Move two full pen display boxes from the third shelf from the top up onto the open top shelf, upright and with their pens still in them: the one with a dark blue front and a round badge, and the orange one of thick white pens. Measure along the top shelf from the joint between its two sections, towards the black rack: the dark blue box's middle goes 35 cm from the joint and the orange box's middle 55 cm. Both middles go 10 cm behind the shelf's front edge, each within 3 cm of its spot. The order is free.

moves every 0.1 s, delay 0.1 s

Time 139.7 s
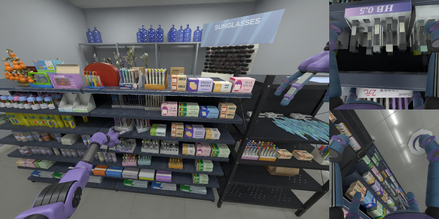C525 R648540358500600500401500484196t500390679i609500679m500609679r391500679 L402667448519560578422557475195t500617674i616500675m501380673r374502669

L499497500t500499501i497500502m499507504r498498499
L499497500t500499500
L500498500t500498501m499502501
L500498500t500502499m499504502
L500497499t500499500i494500502m498509503r506499503
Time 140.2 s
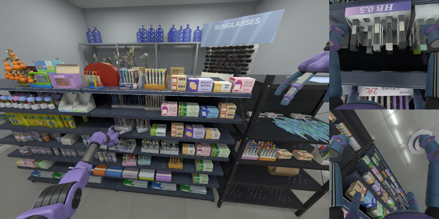C525 R648540358500600500401500484196t500390679i609500679m500609679r391500679 L402666448519560578422557475195t500614677i613500677m502385676r370501666

Lt500497501i491500503m498511504r508499504
L500498500t500496501
L499499500
L493500498500498500500
L486500495500495501500m497507502
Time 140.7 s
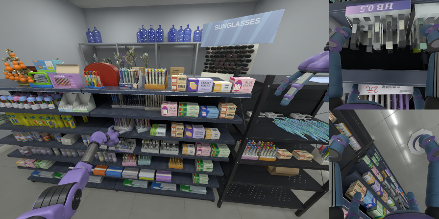C525 R648540358500600500401500484196t500390679i609500679m500609679r391500679 L401665448519560578422557475195t500611677i604500680m503390678r373503668

L482500494500494501500
L481500495500494500500
L479500496500494500500
L478500496501495500500
L476500497501496500500
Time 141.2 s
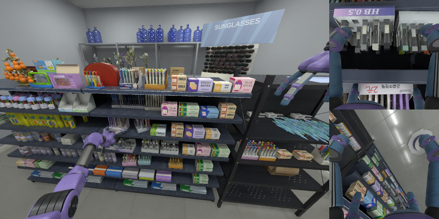C525 R648540358500600500401500484196t500390679i609500679m500609679r391500679 L391665445510560579425557467195t500611677i604500680m504391678r374503668

L474500498500496500500
L473500499500496500500
L474500499500496500500
L473500499500497500500
L474500499500497500500
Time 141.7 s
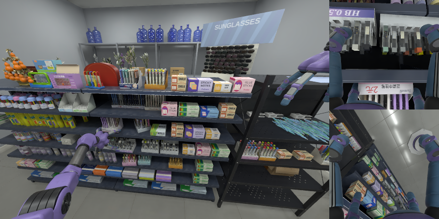C525 R648540358500600500401500484196t500390679i609500679m500609679r391500679 L377665445506560580427557462195t500611677i604500680m504391678r374503668

L477500499500497501500
L482500499499497501500
L489500499
L496500500500499500500
hold
